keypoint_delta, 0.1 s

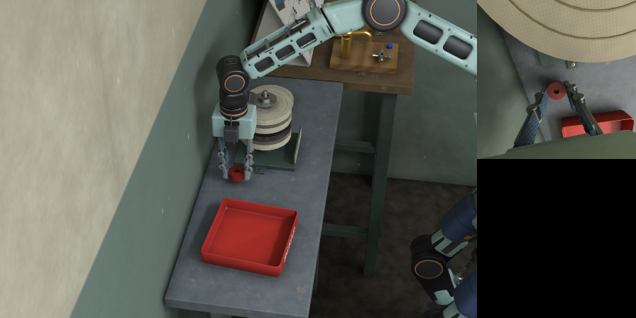R -41 1277 1443, 1 100 0, 99 0 -17, 38. Base. Camera 2164, -2 65 76, 100 3 0

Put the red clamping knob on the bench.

R500508500478499505521500495
